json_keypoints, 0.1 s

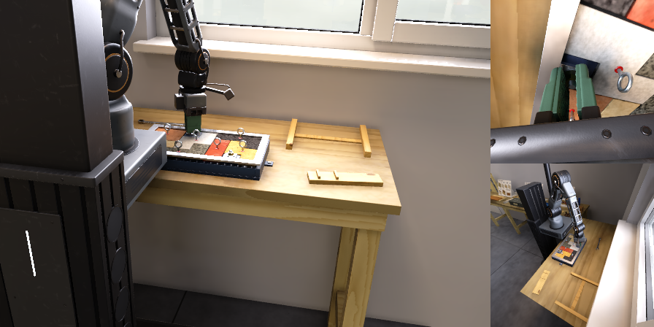R 371 -116 60, 0 0 -100, -88 -48 0, 12. Base. Camera -794 -443 497, 90 14 -41, 17 -99 4
{"arm": {"points": [371.0, -116.0, 180.0, 384.7, -108.1, 60.0, 356.5, -123.4, 60.0]}, "base": [0.0, 0.0, 0.000]}

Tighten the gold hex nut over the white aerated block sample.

{"arm": {"points": [370.8, -116.1, 180.1, 380.1, -112.9, 60.1, 360.9, -118.7, 60.1]}, "base": [0.2, 0.0, 0.000]}
